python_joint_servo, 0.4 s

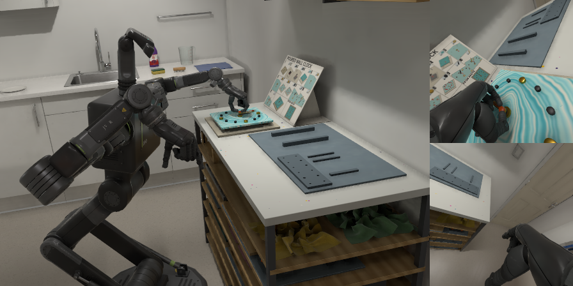R joints 129 91 -82 135 93 -92 44, 338 -338 187, 0 0 -100, 100 0 0, 65, tips 15 -9 124, 15 99 126, 7 44 74, -10 40 66, -21 39 60. L joints 109 114 -93 105 101 -60 -19, 342 565 58, 7 -3 -100, -99 13 -8, 4, tips 17 -33 107, 18 -59 109, 7 -45 63, -10 -43 56, -22 -42 51. Torso joints 208. Base. Camera 686 -1337 645, -23 91 -36, 97 22 -7
right.servo_j([2.257, 1.582, -1.429, 2.354, 1.615, -1.607, 0.776])
right.gripper.move(0.065)
right.move_thumb(0.015, -0.009, 0.124)
right.move_index(0.015, 0.099, 0.126)
right.move_middle(0.007, 0.044, 0.074)
right.move_ring(-0.010, 0.040, 0.066)
right.move_little(-0.021, 0.039, 0.060)
left.servo_j([1.909, 1.985, -1.621, 1.829, 1.755, -1.044, -0.324])
left.gripper.move(0.004)
left.move_thumb(0.017, -0.033, 0.107)
left.move_index(0.018, -0.059, 0.109)
left.move_middle(0.007, -0.045, 0.063)
left.move_ring(-0.010, -0.043, 0.056)
left.move_little(-0.022, -0.042, 0.051)
torso.move(0.208)
base.move(0.000, 0.000, 0.000)

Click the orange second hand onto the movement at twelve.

right.servo_j([2.260, 1.581, -1.425, 2.353, 1.618, -1.611, 0.776])
right.move_index(0.015, 0.103, 0.125)
right.move_ring(-0.010, 0.040, 0.065)
left.servo_j([1.929, 1.989, -1.470, 1.803, 1.750, -1.216, -0.277])
left.gripper.move(0.014)
left.move_thumb(0.017, -0.027, 0.107)
left.move_index(0.017, -0.067, 0.108)
left.move_middle(0.007, -0.044, 0.069)
left.move_ring(-0.010, -0.042, 0.059)
left.move_little(-0.022, -0.041, 0.054)
torso.move(0.207)
